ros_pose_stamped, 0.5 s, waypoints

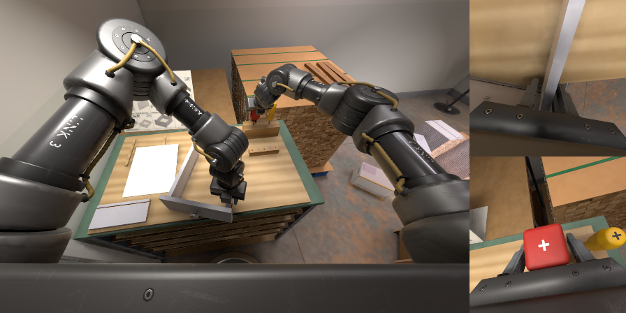R 779 -96 1049, 64 9 -77, 14 -99 0, 72. L 356 20 956, 0 0 -100, -19 -98 1, 36. Base. Head 0 52. Camera 126 1 1514, 61 0 -79, 0 -100 0
right_pose: {position: {x: 0.7791, y: -0.0964, z: 1.0493}, orientation: {x: -0.937, y: -0.068, z: -0.341, w: 0.023}}
right_gripper: {position: 0.0724}
left_pose: {position: {x: 0.3558, y: 0.0197, z: 0.9563}, orientation: {x: 0.995, y: -0.096, z: -0.001, w: 0.003}}
left_gripper: {position: 0.0362}
base: {forward: 0.0000, left: 0.0000, turn_left: 0.000}
head: {pan: 0.000, tilt: 0.909}

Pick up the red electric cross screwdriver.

right_pose: {position: {x: 0.7794, y: -0.0966, z: 1.0484}, orientation: {x: -0.937, y: -0.068, z: -0.343, w: 0.023}}
right_gripper: {position: 0.0344}
left_pose: {position: {x: 0.3558, y: 0.0192, z: 0.9553}, orientation: {x: 0.995, y: -0.096, z: 0.000, w: 0.003}}
left_gripper: {position: 0.0002}
base: {forward: -0.0001, left: 0.0000, turn_left: 0.000}
